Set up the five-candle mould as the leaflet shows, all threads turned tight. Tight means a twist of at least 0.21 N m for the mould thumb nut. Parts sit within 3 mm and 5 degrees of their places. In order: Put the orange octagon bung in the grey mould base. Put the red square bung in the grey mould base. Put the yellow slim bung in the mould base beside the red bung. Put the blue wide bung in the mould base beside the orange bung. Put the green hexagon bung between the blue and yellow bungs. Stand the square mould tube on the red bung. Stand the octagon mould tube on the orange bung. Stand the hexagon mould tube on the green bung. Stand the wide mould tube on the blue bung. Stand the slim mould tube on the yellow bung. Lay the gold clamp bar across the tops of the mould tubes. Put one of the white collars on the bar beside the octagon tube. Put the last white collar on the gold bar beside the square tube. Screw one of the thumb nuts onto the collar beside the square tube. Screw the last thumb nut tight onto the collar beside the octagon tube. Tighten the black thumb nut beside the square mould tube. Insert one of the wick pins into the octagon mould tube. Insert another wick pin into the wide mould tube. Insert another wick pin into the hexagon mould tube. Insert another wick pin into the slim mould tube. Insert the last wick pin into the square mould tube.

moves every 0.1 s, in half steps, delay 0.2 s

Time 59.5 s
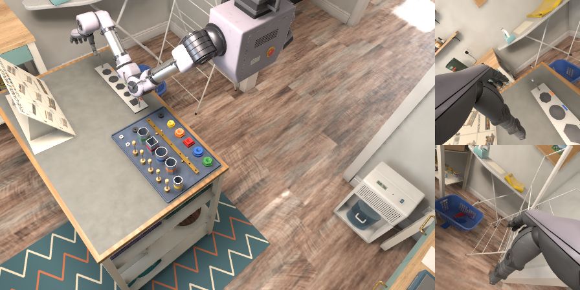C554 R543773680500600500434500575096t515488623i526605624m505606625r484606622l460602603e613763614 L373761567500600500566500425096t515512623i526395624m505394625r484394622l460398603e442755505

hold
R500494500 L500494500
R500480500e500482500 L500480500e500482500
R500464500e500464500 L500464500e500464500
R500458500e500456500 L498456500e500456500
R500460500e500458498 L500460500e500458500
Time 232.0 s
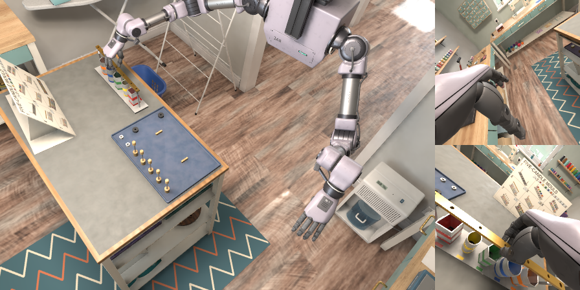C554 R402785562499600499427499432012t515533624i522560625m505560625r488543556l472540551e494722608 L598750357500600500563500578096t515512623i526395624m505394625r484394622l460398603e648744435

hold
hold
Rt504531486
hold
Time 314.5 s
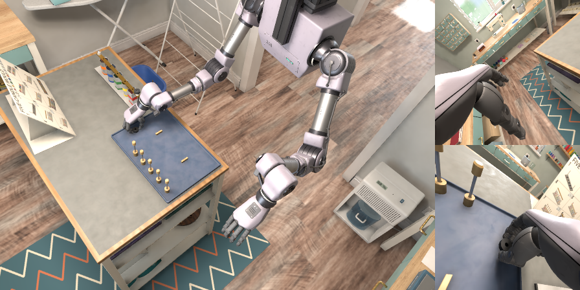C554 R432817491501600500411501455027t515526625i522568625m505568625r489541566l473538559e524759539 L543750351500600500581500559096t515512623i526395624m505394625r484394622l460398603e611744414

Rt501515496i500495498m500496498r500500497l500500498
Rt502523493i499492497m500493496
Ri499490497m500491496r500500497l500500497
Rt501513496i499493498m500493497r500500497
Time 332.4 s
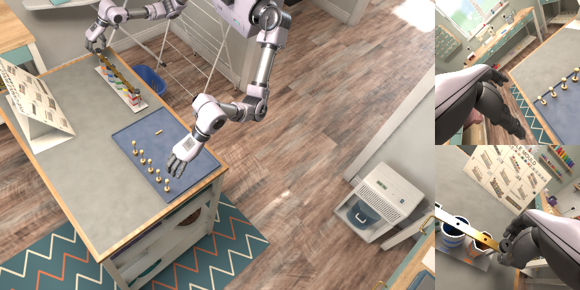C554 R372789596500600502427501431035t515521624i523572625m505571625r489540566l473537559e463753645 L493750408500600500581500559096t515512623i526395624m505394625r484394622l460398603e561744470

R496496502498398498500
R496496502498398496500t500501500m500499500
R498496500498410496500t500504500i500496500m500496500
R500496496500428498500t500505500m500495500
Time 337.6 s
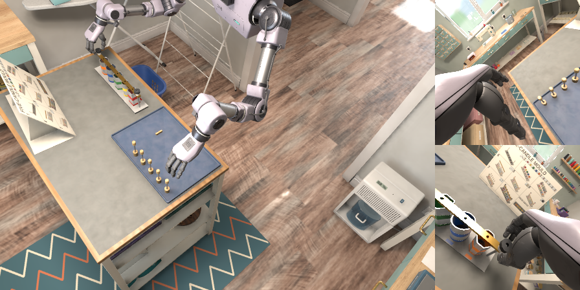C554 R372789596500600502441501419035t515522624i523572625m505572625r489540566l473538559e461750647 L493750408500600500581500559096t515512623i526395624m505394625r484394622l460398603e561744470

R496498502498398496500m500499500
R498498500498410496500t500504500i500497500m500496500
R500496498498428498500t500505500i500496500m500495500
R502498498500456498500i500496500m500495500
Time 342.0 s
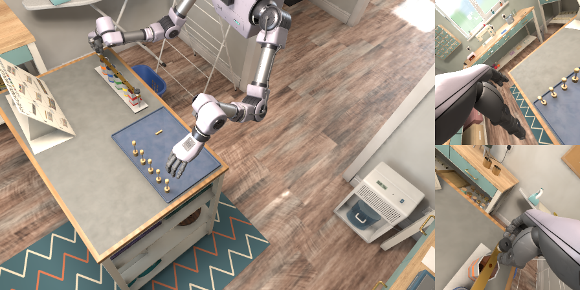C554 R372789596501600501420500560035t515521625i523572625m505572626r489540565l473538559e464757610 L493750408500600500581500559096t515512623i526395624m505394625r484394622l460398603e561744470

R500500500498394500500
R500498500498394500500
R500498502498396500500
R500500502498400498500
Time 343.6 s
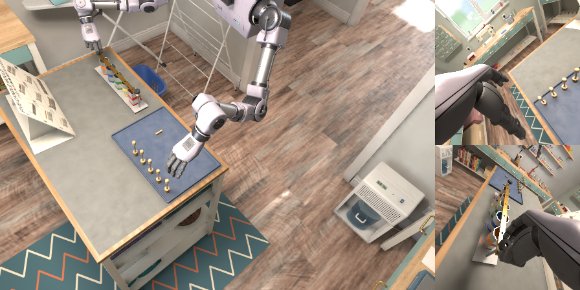C554 R372789597500600500543500410025t515526624i522567625m505566626r489540566l473537559e437732625 L493750408500600500581500559096t515512623i526395624m505394625r484394622l460398603e561744470

Rt501510498i500497499
R500500500500508500500t501510498i500496499m500495498r500500497l500500497
R500500502500530500500r500500497
R500500502500556500500r500500497l500500498
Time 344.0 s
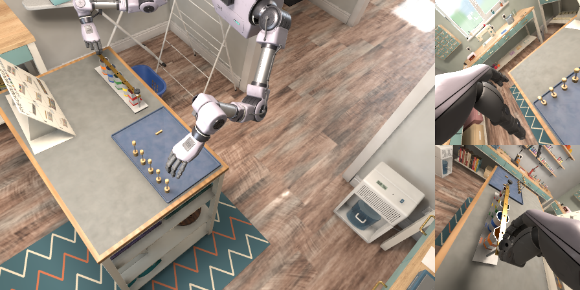C554 R372789597500600500542500409023t515527624i522566625m505566625r489540563l473537557e437732624 L493750408500600500581500559096t515512623i526395624m505394625r484394622l460398603e561744470

R500500502500580500500i500495499m500494498r500500497l500500498
R502500500500596500500t501510498m500493498r500501497l500500498
R502500500500602500500t501512497i499493499m500492498r500501497l500501498
R502500500498602502500i499493498m500492497l500501498
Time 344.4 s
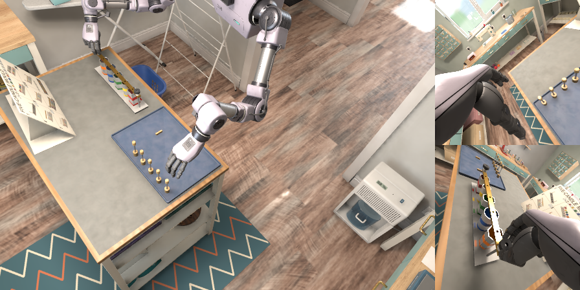C554 R372789597501600501495501400023t515528624i522566625m505566625r489540559l473537555e446740637 L493750408500600500581500559096t515512623i526395624m505394625r484394622l460398603e561744470

R502502500498606502500t502512497r500501498l500501498
R500502498500604502500
R500500498500604500500r500502499l500501499
R500500500500606502500
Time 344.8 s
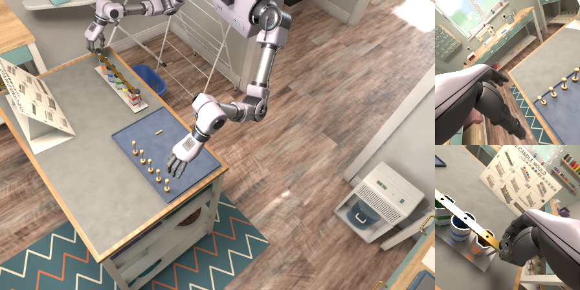C554 R372789596501600500427501432022t514529624i522566625m505566625r488542556l473538552e460749648 L493750408500600500581500559096t515512623i526395624m505394625r484394622l460398603e561744470

R500500500502604502500
R500500500502606500500l500501499
R500500500502606500500
R500500500504606500500
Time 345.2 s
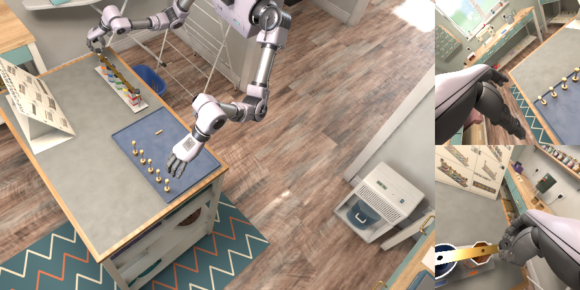C554 R372789596500600499400501504022t515529624i522566625m505566625r488543556l472539551e468759633 L493750408500600500581500559096t515512623i526395624m505394625r484394622l460398603e561744470

R500500500504604498500
R500500498502606498500
R500500500502604500500t501511497i500494499m500493498
R500500500504606500500t501512497
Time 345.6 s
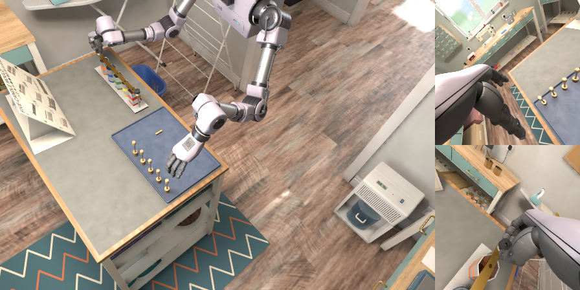C554 R372789596500600499432501574022t515528624i522566625m505565625r488543556l472540551e465757611 L493750408500600500581500559096t515512623i526395624m505394625r484394622l460398603e561744470

R500500500502604498500t501513496
R500500500502598500500t501509498i500495499m500495499
R500500500502582500500t500502499i500499499m500498499
R500500500500562500500t500499500i500501500m500500499
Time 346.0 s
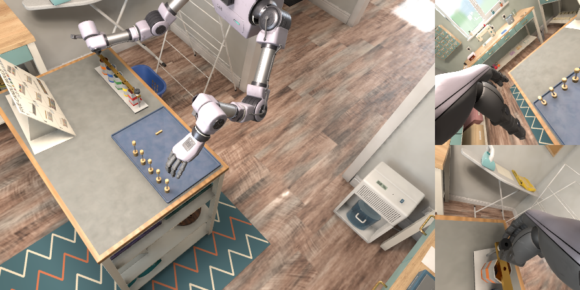C554 R372789596500600500505500600022t515528624i522566625m505565625r488543556l472540551e451743596 L493750408500600500581500559096t515512623i526395624m505394625r484394622l460398603e561744470

R500500502500532500500m500500499
R500500500500502498500t500499500i500501500m500501500
R502502500500474498500i500501500
R502502500500450500500t501497500i500503500m500503500
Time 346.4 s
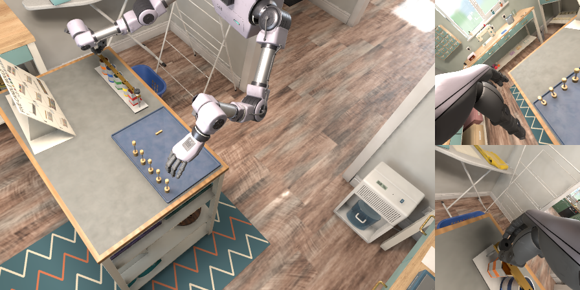C554 R371789596500600500541500591026t515527624i522568625m505567625r488543556l472540551e439725590 L493750408500600500581500559096t515512623i526395624m505394625r484394622l460398603e561744470

R502502500500426500500t500495500i500504500m500505500r500499503l500499503
R500500500500408500500t500496500i500503500m500504500r500499505l501498505
R502502500500398500500r500499505l501498506
R504502502500396500500r500499505l500499505
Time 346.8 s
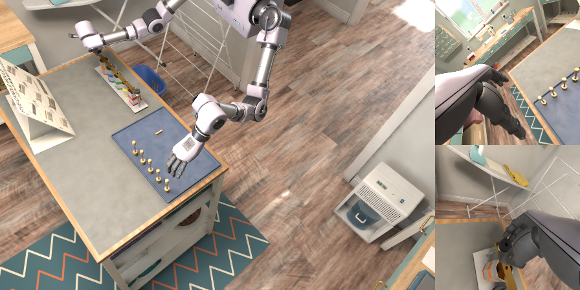C554 R371789596501600500499500600033t515523624i523571625m505571625r488542557l472539552e448739594 L493750408500600500581500559096t515512623i526395624m505394625r484394622l460398603e561744470

R502500502500398502500r500499505
R500500500498398502500r500498504l500500502
R500500500498398500500
R500500502498398500500l500500501
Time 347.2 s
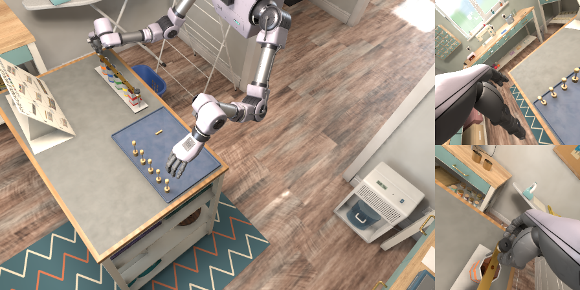C554 R372789596500600500422500562035t515522624i523572625m505572625r489541565l473538558e465758612 L493750408500600500581500559096t515512623i526395624m505394625r484394622l460398603e561744470

R502500502498396500500
R502500502498396500500
R500500500498396500500
R500500500498398500500
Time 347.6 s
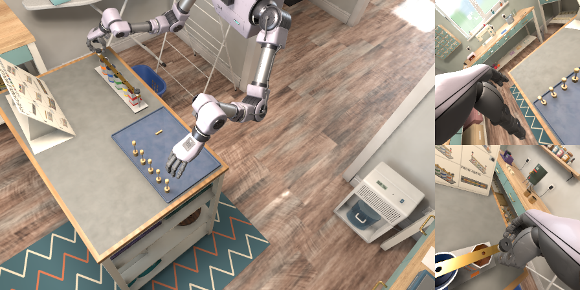C554 R372789596501600501400501498035t515522624i523572625m505572625r489540566l473538559e469760628 L493750408500600500581500559096t515512623i526395624m505394625r484394622l460398603e561744470

R498498502498398498500
R498498504498398498500
R498498502496400498500
R498500502496400498500
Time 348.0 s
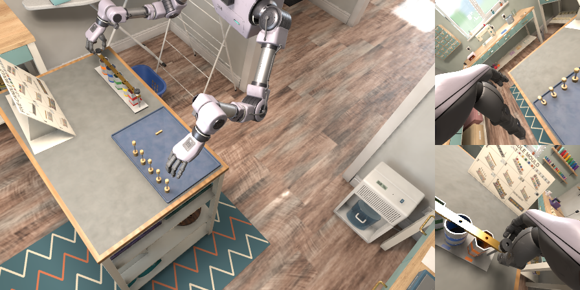C554 R372790596500600502430502428035t515522624i523572625m505572625r489540566l473538559e463752646 L493750408500600500581500559096t515512623i526395624m505394625r484394622l460398603e561744470

R496498502498398498500
R498498502498398498500t500501500i500498500m500498500
R500498498498412498500t500505500i500495500m500495500
R500496498500434498500m500495500
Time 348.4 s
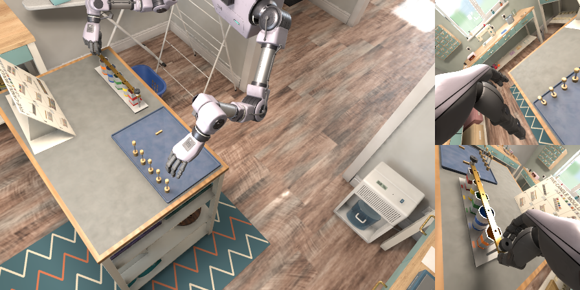C554 R372790597499600501499501400035t515522624i523572625m505572625r489540566l473538559e450743642 L493750408500600500581500559096t515512623i526395624m505394625r484394622l460398603e561744470

R502498500502464496500t500504500i500495500m500495500
R502498500502488496500t500504500i500495500m500495500
R502500500500498498500t500502499i500498499m500499499
R500500500500500500500t501507498i500497499m500497498r500501498l500500498
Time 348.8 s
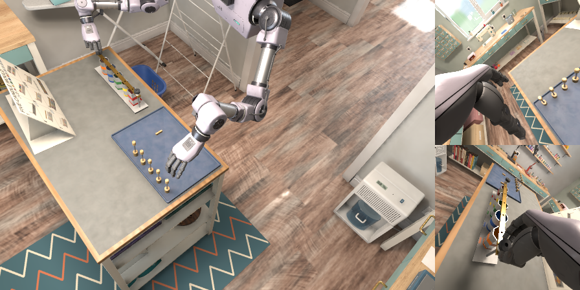C554 R372789597500600500539500408026t515526624i522567626m505567626r489540566l473538559e439733626 L493750408500600500581500559096t515512623i526395624m505394625r484394622l460398603e561744470

R500500502500504500500t501513496i500495498m500495497r500500497
R500500500500526500500t501513497i500494498m500494498r500500497l500500497
R500500500502552500500i499493498m500493498r500500497
R500500502500578500500t501508499i500496499m500495499r500500497l500500498
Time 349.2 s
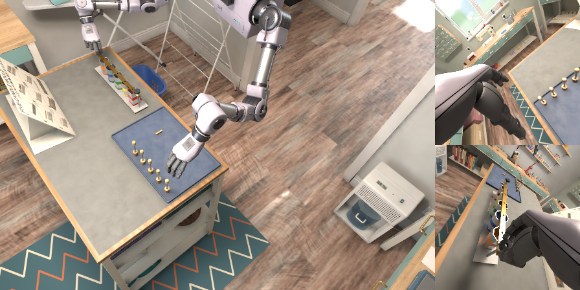C554 R372789597500600500536500407023t515527624i522566625m505566625r489540563l473538558e438733626 L493750408500600500581500559096t515512623i526395624m505394625r484394622l460398603e561744470

R500500500500594500500t502509498i500495499m500494498r500500497l500500498
R502500500500602500500t502511498i500494499r500501497l500500498
R502500500498602502500t502512497i499493498m500493497r500501497l500501498
R502500500498604502500l500501498
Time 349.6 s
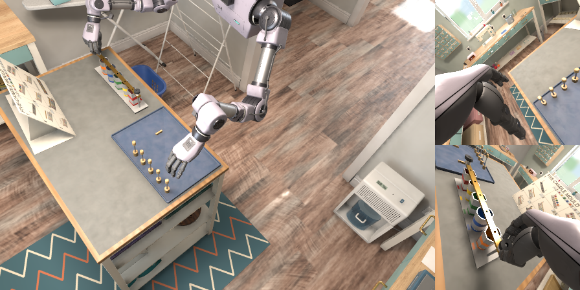C554 R372789597501600501476502403023t515528624i522566625m505566625r489540560l473538555e450743642 L493750408500600500581500559096t515512623i526395624m505394625r484394622l460398603e561744470

R500502498500602502500m500492497r500501498l500501498
R500500498500602502500l500501498
R500500500500602502500
R500500500502606500500
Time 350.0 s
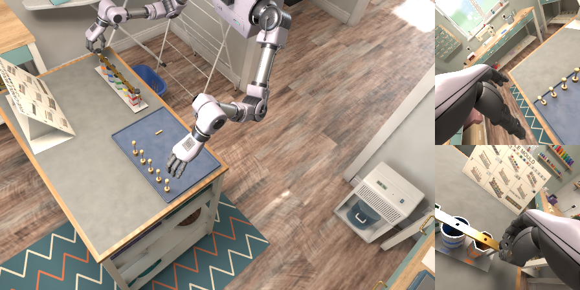C554 R372789596501600500410500456023t515528624i522566625m505567625r488542556l472539552e466755643 L493750408500600500581500559096t515512623i526395624m505394625r484394622l460398603e561744470

R500500500502606500500
R500500500502604500500
R500500500502604500500
R500500500504604500500
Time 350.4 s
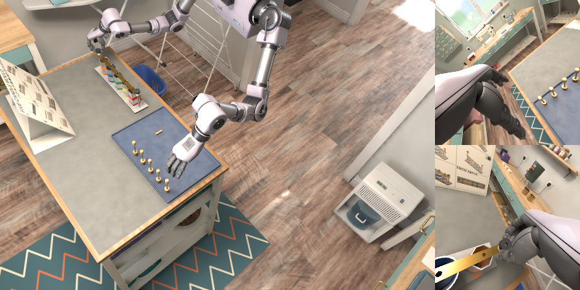C554 R372789596500600499403501523023t515528624i522566625m505566625r488542556l472539551e469760628 L493750408500600500581500559096t515512623i526395624m505394625r484394622l460398603e561744470

R500500500504604498500
R500500500502604498500
R500500500502602500500
R500500500502602500500
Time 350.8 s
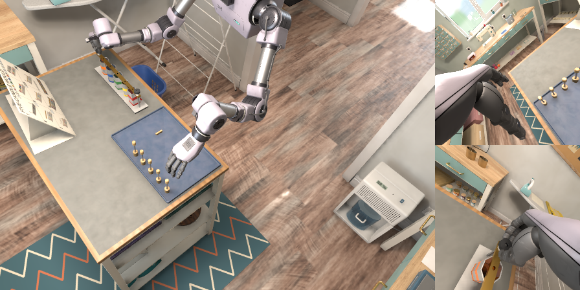C554 R372790596500600499448501585023t515528624i522566625m505566625r488542556l472539551e462755607 L493750408500600500581500559096t515512623i526395624m505394625r484394622l460398603e561744470

R500500500502598498500t500509498i500495499m500495499r500501500l500501500
R500500500502586498500t500503500i500498500m500498500
R500500500500566500500t501500500i500501500m500500499r500499500l500499500
R502500500500534500500t501499500m500500499r500499500l500499500
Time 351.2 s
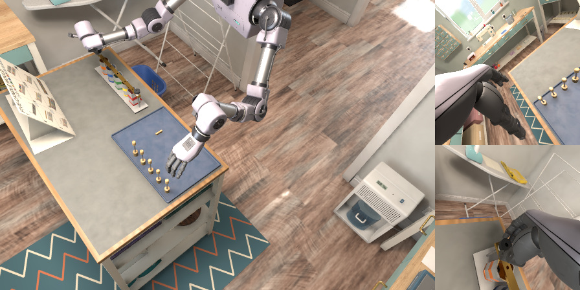C554 R371790596500600500520500598023t515528624i522566625m505566625r488542556l472540551e447738594 L493750408500600500581500559096t515512623i526395624m505394625r484394622l460398603e561744470

R502500500500504500500i500501500m500500499
R502502500500474500500t500499500i500501500m500501500
R502502500500452500500t500497500i500503500m500503500
R500502500500426500500t500496500m500504500
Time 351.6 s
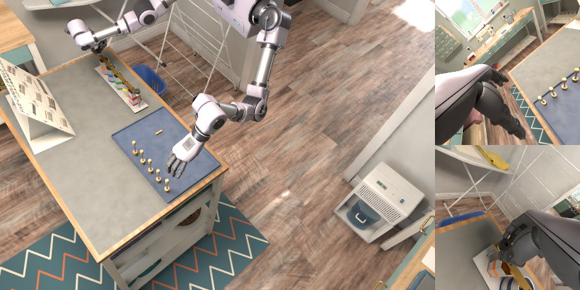C554 R372789596500600500537500593026t515526624i522568625m505568625r488542556l472539551e440726590 L493750408500600500581500559096t515512623i526395624m505394625r484394622l460398603e561744470

R500502500500406500500m500502500
R504502500500400500500m500501500r500499505l500499504
R502500500500398500500i500501500r500498506l500498505
R500500502500402500500r500498506l500498505
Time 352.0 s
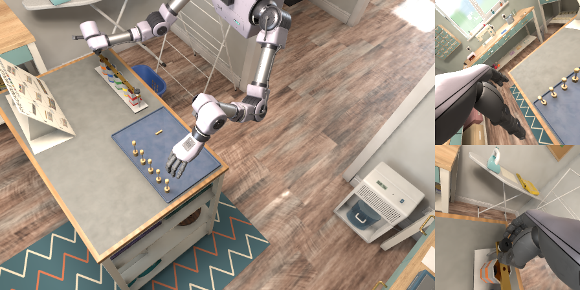C554 R372790596500600500479501598033t515523624i523571625m505571625r488542556l472539551e452744597 L493750408500600500581500559096t515512623i526395624m505394625r484394622l460398603e561744470

R500500502500400502500r500500505l500500504
R502500502500400502500l500500503
R502500500500400500500
R500500500498400500500r500500501l500500501
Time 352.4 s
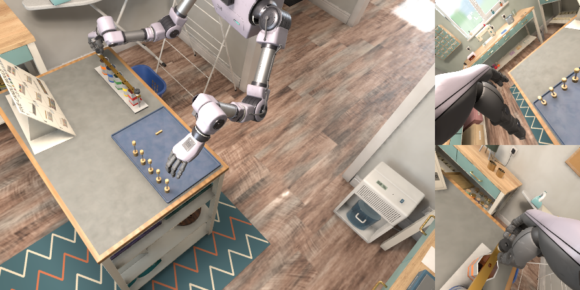C554 R372790596500600500417500556034t515522624i523572625m505571625r489540564l473538558e465758612 L493750408500600500581500559096t515512623i526395624m505394625r484394622l460398603e561744470

R500500502498398500500
R500500502498400498500
R498500500498400498500
R498500502496396498500
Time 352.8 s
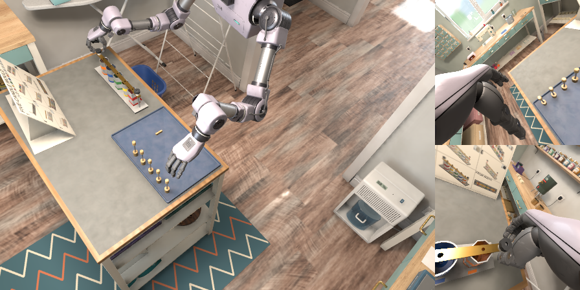C554 R372790596500600502401500483034t515522624i523572625m505571625r489540566l473538559e469759632 L493750408500600500581500559096t515512623i526395624m505394625r484394622l460398603e561744470

R500500502496400498500
R498498504498400498500
R496498502498400498500
R496498502498402498500
